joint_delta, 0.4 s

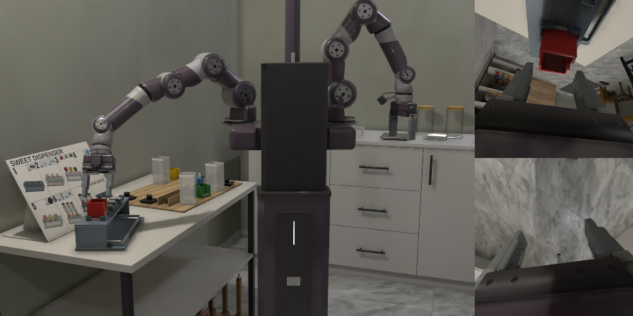R joints 91 -10 33 128 0 29 -25, 53 -416 299, 0 0 -100, 92 40 0, 94. L joints 120 49 52 25 -37 45 86, -306 632 171, -49 0 -87, 1 -100 -1, 65. Torso joints 792. Base. Camera -1931 139 592, 98 3 -19, 3 -100 -1

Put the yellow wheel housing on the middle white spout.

R501499500501500501498500 L479401541548507512495500 B500500500
